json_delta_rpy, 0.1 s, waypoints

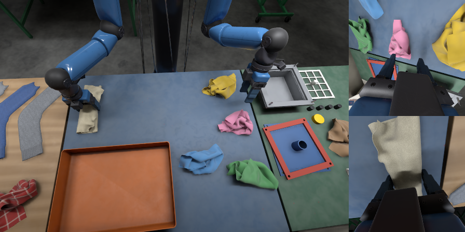R 420 -357 18, 0 0 -100, 9 -100 0, 77. L 395 348 143, 34 -1 -94, -94 1 -34, 59. Base. Camera 738 10 704, -39 5 -92, 0 100 6

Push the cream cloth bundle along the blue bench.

{"right": {"position": {"x": -0.1, "y": 0.1, "z": -0.4}, "rotation": {"roll": -0.1, "pitch": -0.1, "yaw": 0.4}, "grip": 0.86}, "left": {"position": {"x": -0.1, "y": 0.0, "z": 0.4}}, "base": {"forward": 0.2, "left": 0.0, "turn_left": 0.0}}
